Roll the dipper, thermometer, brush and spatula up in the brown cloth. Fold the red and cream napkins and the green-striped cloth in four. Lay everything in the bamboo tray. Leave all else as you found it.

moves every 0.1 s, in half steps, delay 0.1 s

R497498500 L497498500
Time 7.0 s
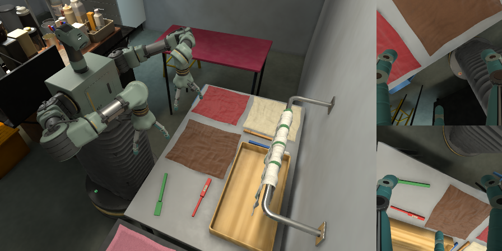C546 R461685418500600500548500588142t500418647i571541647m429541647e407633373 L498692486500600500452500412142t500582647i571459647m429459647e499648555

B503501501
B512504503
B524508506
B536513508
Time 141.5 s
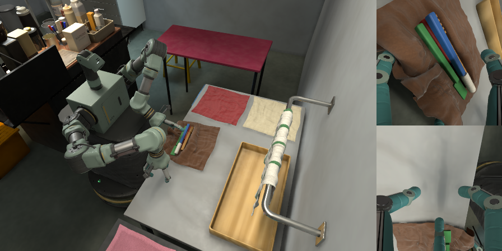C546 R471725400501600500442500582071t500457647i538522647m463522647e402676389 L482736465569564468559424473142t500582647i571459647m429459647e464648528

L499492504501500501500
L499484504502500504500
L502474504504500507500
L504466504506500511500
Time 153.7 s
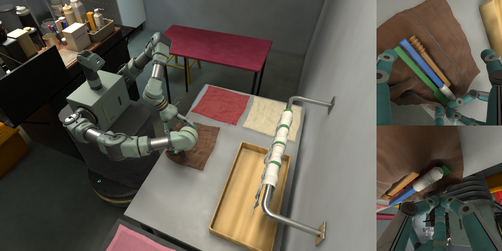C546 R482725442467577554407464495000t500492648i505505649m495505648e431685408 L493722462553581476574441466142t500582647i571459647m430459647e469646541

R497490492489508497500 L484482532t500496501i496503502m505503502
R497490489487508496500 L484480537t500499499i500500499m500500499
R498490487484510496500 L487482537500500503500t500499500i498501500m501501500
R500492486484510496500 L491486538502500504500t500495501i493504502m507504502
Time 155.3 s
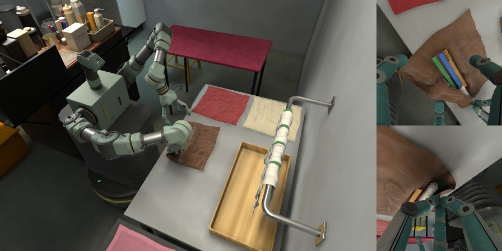C546 R485724433481590538407471523000t500492648i505505649m495505648e426679406 L489717483541589481583455467113t500563647i556468647m443467647e471644561

R510504487494510500500 L505494530503496511500t500494500i496502500
R511506488494510500500 L505496530503496511500t500494500m504502500
R510506490494508500500 L505496527503496508500t500499500i496502500m504502500
R508506491494506500500 L506496522503498508500t500501500i496502500m504502500
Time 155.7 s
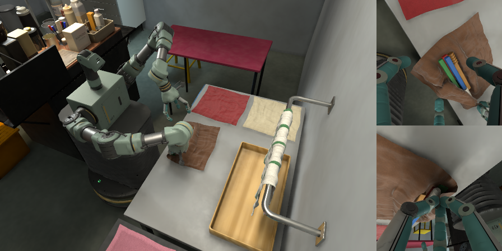C546 R487725431483592536408472529000t500492648i505505649m495505648e426679406 L490716487535592483586461468101t500557647i552470647m448470647e472645566

R507504493496506499500 L506498517502498507500t500501500i496502500m504502500
R504504493 L505498513t500498500i496502500m503502500
Lt500497500
L499498504501500501500t500499500i500500499m500501500
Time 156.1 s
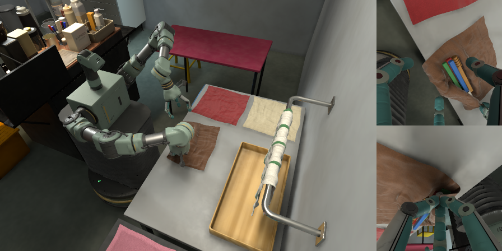C546 R488726430485593534409473532000t500492648i505505649m495505648e427680407 L491716491532594485588465469095t500557647i548472647m453473647e472646568

Lt500497500i495503500m506503500
Lt500499500i499500500m501500500
Lt500497500i494503500m505503500
Lt500499500i502499500m498499500
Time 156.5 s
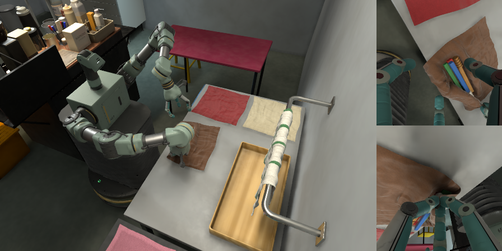C546 R489727429485593534409473533000t500492648i505505649m495505648e427680407 L491716491531594486589466469088t500554647i544474647m456474647e472646569

hold
Li503499500
L497496500
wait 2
L497498500e498496493
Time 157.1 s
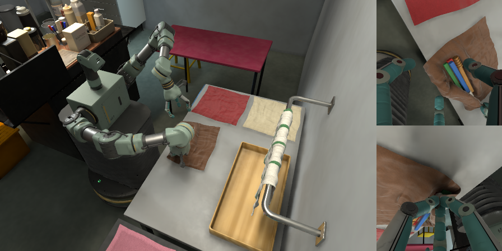C546 R489727429485593534409473533000t500492648i505505649m495505648e427680407 L491716491531594486589466469089t500553647i546474647m454474647e472646569

Le501494493
Re507500501 Le504490493
Re507498498 L499500501e511490491
R499500501e507494496 Le514484491
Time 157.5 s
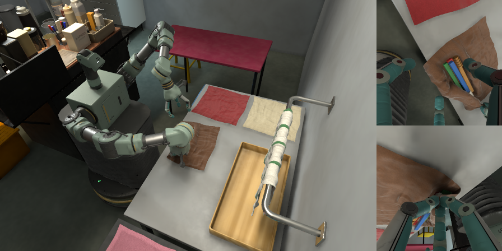C546 R488727429485593534409473533000t500492648i505505649m495505648e427680407 L491716491531594486589466469089t500553647i546474647m454474647e472645568

Re504490493 Le518480490
Re505486491 Le519476488
Re504484490 Le521474487
Re505482491 Le522472485
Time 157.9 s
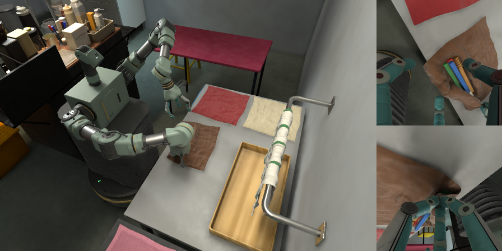C546 R489727429485593534409473533000t500492648i505505649m495505648e427678405 L491716491531594486589466469089t500553647i546474647m454474647e474642567

Re505482491 Le524472484
Re505482491 Le524470484
Re505480491 Le525472482
Re506480494 Le524470481
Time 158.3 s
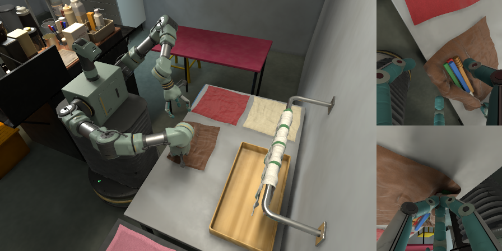C546 R489727429485593534409473533000t500492648i505505649m495505648e427674403 L491716491531594486589466469089t500553647i546474647m454474647e477637565

Re507480496 Le524472481
Re506482497 Le522474482
Re507484498 L497498500e519480483
R496496502e506486500 L497496500e517484485
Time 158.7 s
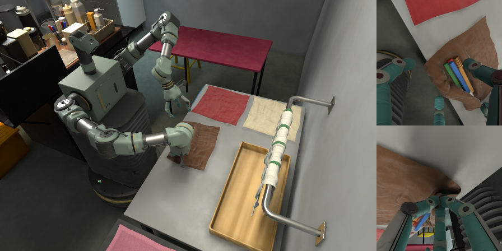C546 R489727429485593534409473533000t500492648i505505649m495505648e427671401 L491717491531594486589466469089t500553647i546474647m454474647e480631563

Re506490503 Le512488487
Re506492503 Le511490491
L499496501
R499496501
